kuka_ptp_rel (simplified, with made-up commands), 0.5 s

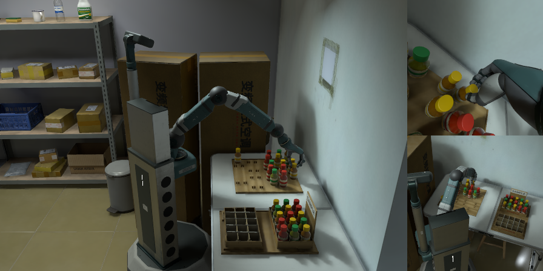R joints 45 39 89 15 0, 536 -453 97, 0 0 -100, 71 -70 0, 20, tips 15 28 124, 21 64 126, 4 63 125. Torso joints 468. Base. Camera -965 -1462 1063, 59 70 -41, 76 -65 -2

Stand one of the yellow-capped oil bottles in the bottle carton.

PTP_REL {A1 0.00, A2 -3.50, A3 -1.48, A4 4.97, A5 0.00}
GRIP(4.9)
SET_thumb({thumb_x 0.7, thumb_y 1.0, thumb_z -0.5})
SET_index({index_x -0.6, index_y -1.9, index_z -1.1})
SET_middle({middle_x 0.0, middle_y -1.2, middle_z -0.3})
